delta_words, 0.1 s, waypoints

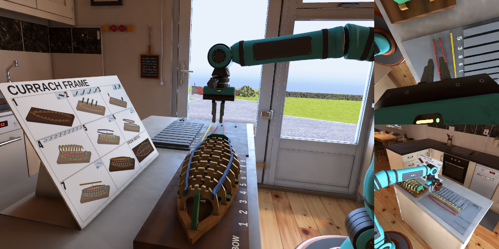R 119 194 909, 0 100 -1, -98 0 21, 15. Camera 309, 1 23 97, 100 -3 0

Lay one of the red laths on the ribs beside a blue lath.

R down 11 away 42 tipaway 1 cw 4
